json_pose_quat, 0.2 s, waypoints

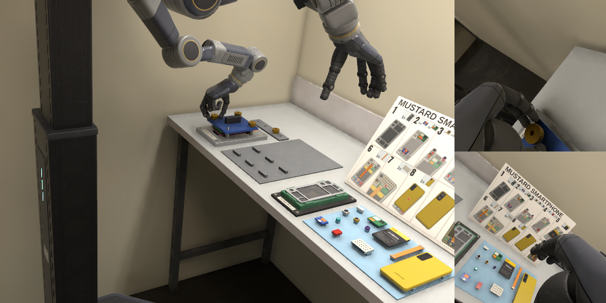R 355 -416 381, 0 0 -100, 100 0 0, 96, tips 15 -12 123, 21 106 124, 4 106 125, -13 107 122, -28 104 102. L 462 264 61, 0 0 -100, 93 -36 0, 29, tips 15 -25 125, 23 -69 125, 7 -69 125, -10 -40 66, -21 -39 60. Base. Camera -397 -1120 679, 51 75 -42, 85 -51 10
{"right": {"position": [0.355, -0.416, 0.381], "rotation": [0.000, -0.707, -0.707, 0.001], "gripper": 0.096, "thumb": [0.015, -0.012, 0.123], "index": [0.021, 0.106, 0.124], "middle": [0.004, 0.106, 0.125], "ring": [-0.013, 0.107, 0.122], "little": [-0.028, 0.104, 0.102]}, "left": {"position": [0.462, 0.264, 0.061], "rotation": [0.002, 0.824, 0.567, -0.001], "gripper": 0.029, "thumb": [0.015, -0.025, 0.125], "index": [0.023, -0.069, 0.125], "middle": [0.007, -0.069, 0.125], "ring": [-0.010, -0.040, 0.066], "little": [-0.021, -0.039, 0.060]}, "base": [0.000, 0.000, 0.000]}

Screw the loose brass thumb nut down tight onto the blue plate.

{"left": {"position": [0.463, 0.264, 0.061], "rotation": [0.001, 0.828, 0.561, -0.002], "gripper": 0.025, "thumb": [0.015, -0.029, 0.125], "index": [0.023, -0.066, 0.125], "middle": [0.007, -0.066, 0.125], "ring": [-0.010, -0.041, 0.065]}}
